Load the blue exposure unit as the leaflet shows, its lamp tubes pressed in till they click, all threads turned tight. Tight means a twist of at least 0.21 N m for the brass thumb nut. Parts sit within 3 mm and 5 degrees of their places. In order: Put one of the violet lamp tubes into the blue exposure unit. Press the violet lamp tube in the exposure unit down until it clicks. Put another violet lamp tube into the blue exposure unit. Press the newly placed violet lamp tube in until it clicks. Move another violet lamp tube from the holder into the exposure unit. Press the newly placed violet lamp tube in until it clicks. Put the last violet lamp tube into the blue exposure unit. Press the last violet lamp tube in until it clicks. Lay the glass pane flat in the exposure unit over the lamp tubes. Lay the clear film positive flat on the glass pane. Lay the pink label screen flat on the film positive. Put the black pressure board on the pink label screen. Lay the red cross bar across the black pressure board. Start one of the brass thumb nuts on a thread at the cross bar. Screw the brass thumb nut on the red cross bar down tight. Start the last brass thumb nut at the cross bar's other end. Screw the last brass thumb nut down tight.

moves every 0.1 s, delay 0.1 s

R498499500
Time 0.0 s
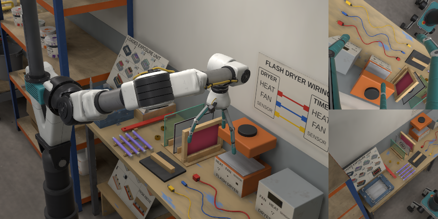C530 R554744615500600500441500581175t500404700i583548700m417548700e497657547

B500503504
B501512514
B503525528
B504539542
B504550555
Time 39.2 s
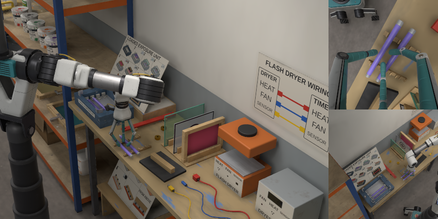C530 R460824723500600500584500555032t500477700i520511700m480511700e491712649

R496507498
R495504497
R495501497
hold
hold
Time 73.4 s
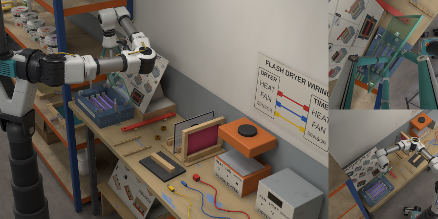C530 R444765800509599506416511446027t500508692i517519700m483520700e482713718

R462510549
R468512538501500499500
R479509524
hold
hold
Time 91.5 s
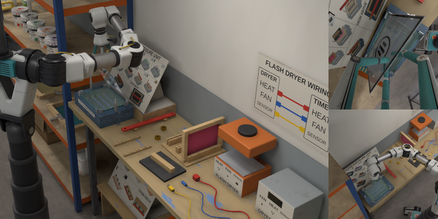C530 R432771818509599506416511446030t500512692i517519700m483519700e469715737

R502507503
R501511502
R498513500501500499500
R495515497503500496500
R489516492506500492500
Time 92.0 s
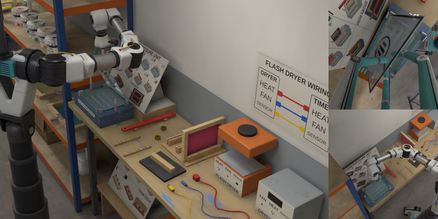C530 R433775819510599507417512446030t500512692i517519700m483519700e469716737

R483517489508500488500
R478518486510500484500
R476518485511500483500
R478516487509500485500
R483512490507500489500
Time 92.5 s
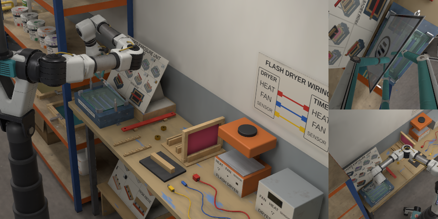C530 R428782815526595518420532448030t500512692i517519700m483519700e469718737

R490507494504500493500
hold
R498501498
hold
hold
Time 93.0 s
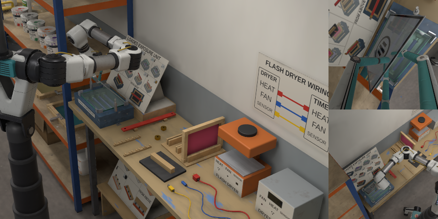C530 R425784814534591522423541450030t500512692i517519700m483519700e467719738

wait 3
R499499499
R499500499
hold
hold
R499499499
hold
hold
R498500499t500500499i500495500m500495500
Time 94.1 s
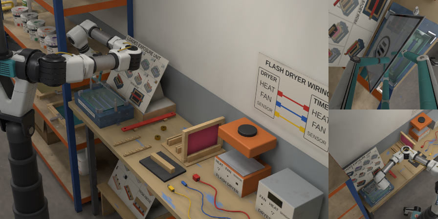C530 R425785813534591522423541450030t500512692i517519700m483519700e467720738

R497502499t500499500i500500501m500500501
R495505497i501501500m499501500
R492509495t500501500i502501500m498501500
R488515493t500499499i503501499m497501499
R485521491t500498500i503501500m497501500
R483528490t500480504i509500500m491500500
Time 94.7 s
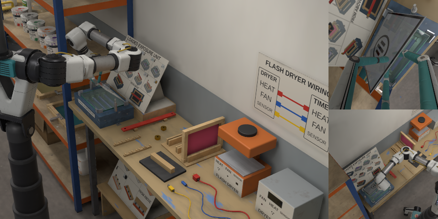C530 R423787812534591522423540450031t500510692i519521700m482521700e467721738

R483532490t500462506i515501499m485501499
R485535491t500457506i519502499m481502499
R487534492t500471503i516504499m484504499
R490532493t500482501i514506500m486505500
R491528494t500488500i512506500m488506500
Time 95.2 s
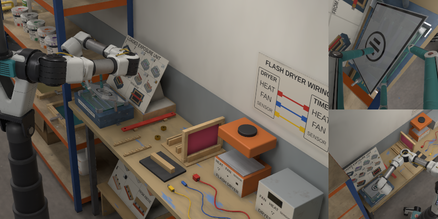C530 R418801808534591522423541450077t500461699i541524699m460525699e464730739

R491521494i508504500m492504500
R490513494
R489506493m499500500
R487502492
R487501492
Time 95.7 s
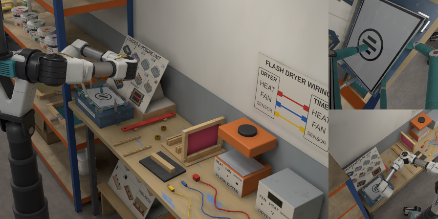C530 R415808807534591522423541450097t500451699i551528699m450529699e462733739

R488500493
R489497494
R490496494i499500500m501499500
R492496495i498499500m502498500
Ri497498500m503498500
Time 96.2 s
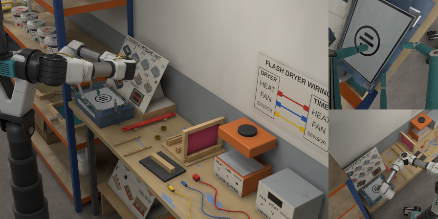C530 R411808804534591522423541450098t500451699i551529699m450529699e461734740

Ri496498500m504498500
Ri496497500m504498500
Ri496498500m504498500
Ri496498500m503498500
R499491499t500506500i496498500m504498500
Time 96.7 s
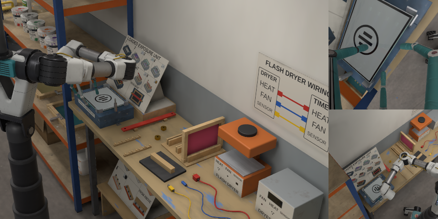C530 R410808803534591522423540450089t500451699i545526699m456526699e460734740

R499476499t500511500i492495500m508495500
R503460496t500512500i490494500m510494500
R510446492501501501500t500512500i490494500m510494500e517469494
R522444483502504502500t500510500i490494500m510494500e528459484
R536448475503508504500t500504500i490495500m509495500e538461469
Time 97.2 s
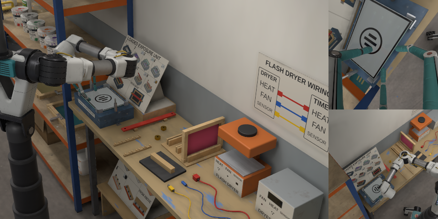C530 R411799802534591523423540450063t500465699i534520699m466519699e462729740

R546460467503512506500t500503500i496498500m504498500e546470453
R554471462503516509500t500500501
R558479459504518510500t500509498i491494497m510494497
R559484458504520510500t500501500i498499500m502499500
R560487457504520510500t500507498i492495498m508495498
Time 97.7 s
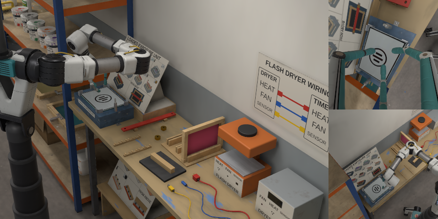C530 R428783791529593522413535465044t500472699i525515699m476514699e479718723

R559487458504520510500t500496502i503502502m496502502
R560488458504520510500t500497501m497502501
R560488458503520510500
R560489458503521510500i502501500
R560490459502521510500
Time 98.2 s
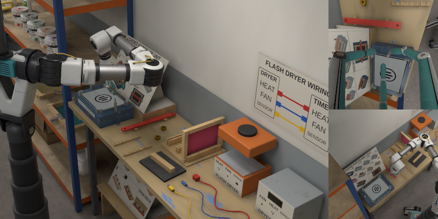C530 R452779774521596521403523492043t500472700i524514700m476514699e492715690

R561491459502521510500
R562492460502521510500
R563493460502521510500
R563494460502521510500
R563495461501521510500
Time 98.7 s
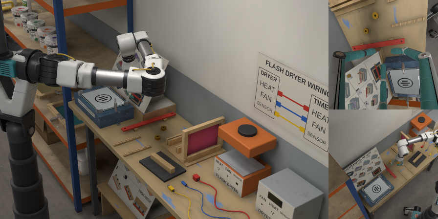C530 R476776758513597519403509521044t500472700i525514699m476514699e493709660

R563496461501520509500
R563497462500520509500
R563497462500521509500
R563497461500521509500
R564497461500521509500
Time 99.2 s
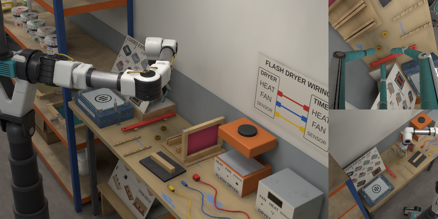C530 R501775743504598517412496547044t500472700i525514699m476514699e489703642

R564497461499521509500
R563498461498521509500
R563498462498521509500
R563499462498520508500
R562501462498517507500
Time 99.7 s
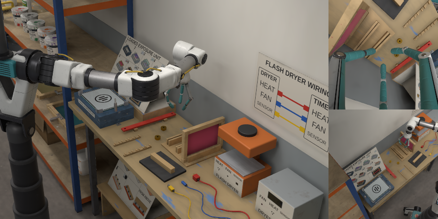C530 R529775727495599515432485572044t500472700i525514699m476514699e488702638

R560505463498514505500
R551511468499509503500
R538519476499506501500
R523519483
R510513491
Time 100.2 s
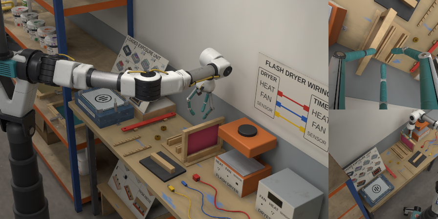C530 R550779714490598515446482582044t500472700i525514699m476514699e490705644

R503505496
hold
hold
hold
hold
hold
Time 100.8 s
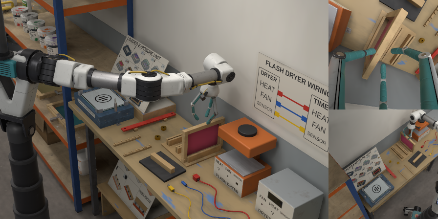C530 R552782713491599514446483583044t500472700i525514699m476514699e490705644

R497497500
hold
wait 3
R498503499
R497509499500499501500
R497516499
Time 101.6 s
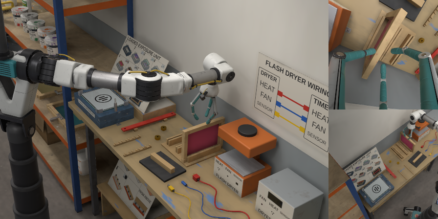C530 R552782713491599514446483582044t500472700i525514699m476514699e490705644

R497521500
R498521499
R499518499
R500513497
R501507495
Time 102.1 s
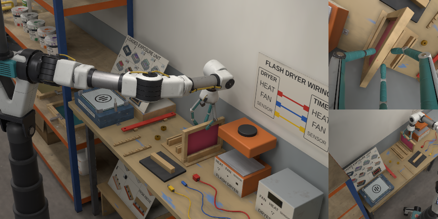C530 R552790713490598514446482582044t500472700i525514699m476514699e490706645

hold
R500500497
hold
hold
hold
hold
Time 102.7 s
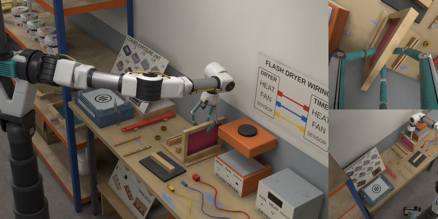C530 R553792712490598514446482582044t500472700i525514699m476514699e490706645

Rt500513500
Rt500517498
Rt500517497
Rt500518495
Rt500519495
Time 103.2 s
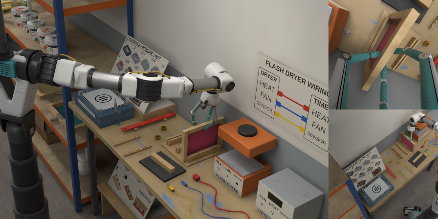C530 R553792712490598514446483582036t500486698i525516700m476516700e490707645

Rt500520494
Rt500521492
Rt500522491
Rt500520491i499492499m501493499
Rm501491499
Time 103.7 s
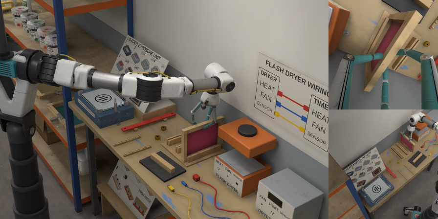C530 R553792711490598514446483582035t500494697i525522700m475522700e490706645

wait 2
R499494497
R500489494
R501477494
R499465495
R492452500500499499500
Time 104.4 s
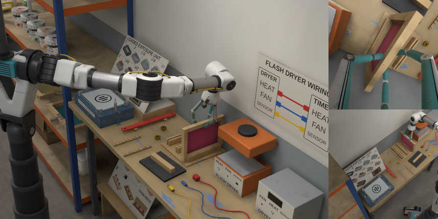C530 R554788711490598515446482582035t500495697i525523700m476522700e490706644

R482445505500497498500
R466449512501492497500
R451459518501486495500e493491480
R444473521501481494500e493493480
R442483522501478493500e492496481
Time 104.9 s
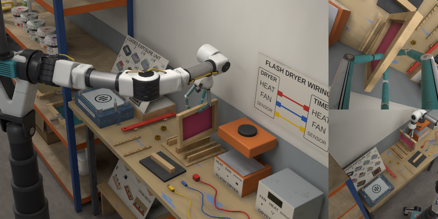C530 R544771714493599514438484576035t500495696i525523700m475523700e488701639

R443490522501477493500
R444493521501476493500
R444495521500476493500
R445495520500475493500
R444495521500475493500
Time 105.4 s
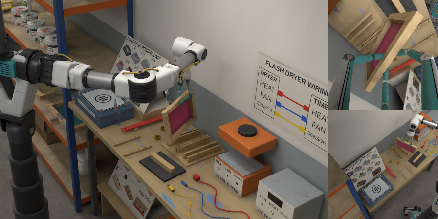C530 R523768723499599514416492553035t500495696i525523700m476523700e485699632

R445494521500475492500
R445494521499476492500
R445494522499476492500
R445495523498476493500
R447495525498476493500
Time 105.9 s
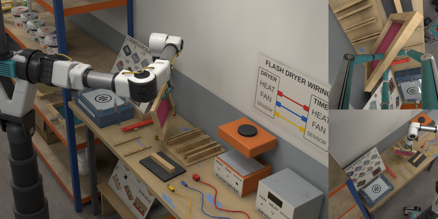C530 R502766731506599513402503522035t500495696i525523700m476523700e485699633

R448495527498476493500
R450495530498476493500
R452496533497476493500
R454496537497476492500
R457497540497476492500e513515555
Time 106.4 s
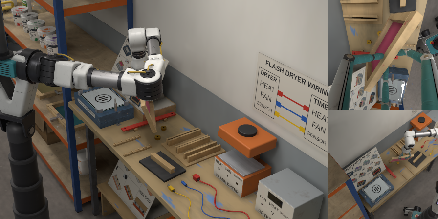C530 R481765744512599513402513486035t500495696i525523700m476523700e491705649

R459497542497476492500e510513559
R461498545496476492500
R461498549496476492500
R461498554496479493500
R459498558497483494500
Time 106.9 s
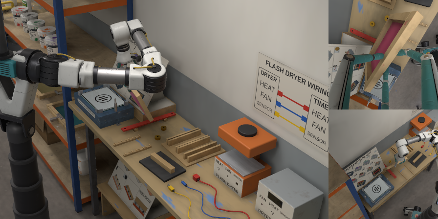C530 R467765762518598512414522454035t500495696i525523700m475523700e494710677

R458498561
R457498562
R457499562500498499500e479498573
R457498562e478491566
R457499562e473489565
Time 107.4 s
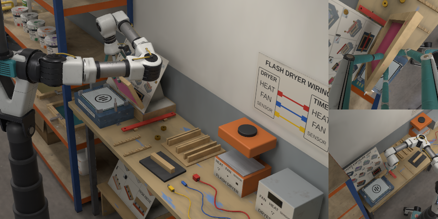C530 R452765784520597512419523446035t500495696i525523700m475523700e489713703

R457500561
R457502560
R459505557
R463507549
R469508538
